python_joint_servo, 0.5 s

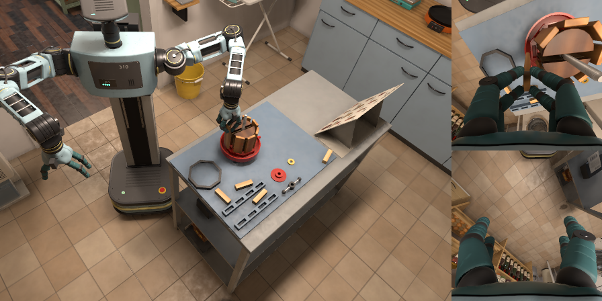R joints 115 23 -102 66 -68 97 132, 553 -134 342, 0 0 -100, 0 100 0, 112, tips 19 -66 131, 19 66 131, -19 66 131, -19 -66 131. L joints 62 117 -60 127 -78 86 120, 295 454 238, 1 1 -100, -28 96 1, 6, tips 19 12 130, 19 -11 131, -19 -11 130, -19 11 130. Torso joints 723. Base. Camera 1187 241 1285, -58 14 -80, 12 99 9
right.servo_j([2.002, 0.399, -1.786, 1.158, -1.192, 1.693, 2.311])
right.gripper.move(0.112)
right.move_thumb(0.019, -0.066, 0.131)
right.move_index(0.019, 0.066, 0.131)
right.move_middle(-0.019, 0.066, 0.131)
right.move_ring(-0.019, -0.066, 0.131)
left.servo_j([1.085, 2.033, -1.044, 2.212, -1.369, 1.504, 2.087])
left.gripper.move(0.006)
left.move_thumb(0.019, 0.012, 0.130)
left.move_index(0.019, -0.011, 0.131)
left.move_middle(-0.019, -0.011, 0.130)
left.move_ring(-0.019, 0.011, 0.130)
torso.move(0.723)
base.move(0.000, 0.000, 0.000)

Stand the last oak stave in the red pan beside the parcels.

right.servo_j([2.002, 0.402, -1.787, 1.162, -1.193, 1.690, 2.312])
left.servo_j([1.096, 2.110, -1.181, 2.198, -1.391, 1.413, 2.104])
left.gripper.move(0.000)
left.move_thumb(0.019, -0.001, 0.124)
left.move_index(0.019, 0.012, 0.119)
left.move_middle(-0.019, 0.009, 0.120)
left.move_ring(-0.019, -0.009, 0.120)
